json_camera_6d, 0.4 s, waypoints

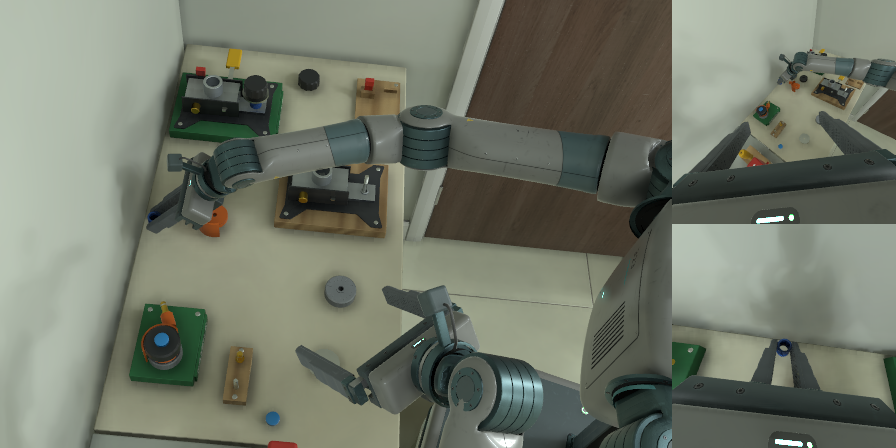R -340 -9 1440, -68 36 64, 7 -84 54, 25. L 18 127 942, -52 -13 85, 78 -49 40, 128. Base. Camera 2049, 8 -54 -84
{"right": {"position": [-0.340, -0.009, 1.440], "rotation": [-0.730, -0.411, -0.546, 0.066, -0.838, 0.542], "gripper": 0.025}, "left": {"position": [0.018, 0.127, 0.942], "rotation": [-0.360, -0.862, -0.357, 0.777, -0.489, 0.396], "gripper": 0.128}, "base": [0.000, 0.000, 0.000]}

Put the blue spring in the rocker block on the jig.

{"right": {"position": [-0.256, -0.054, 1.407], "rotation": [-0.732, -0.408, -0.545, 0.064, -0.838, 0.541], "gripper": 0.000}, "left": {"position": [0.019, 0.127, 0.942], "rotation": [-0.359, -0.862, -0.357, 0.777, -0.488, 0.398], "gripper": 0.128}, "base": [0.000, 0.000, 0.000]}
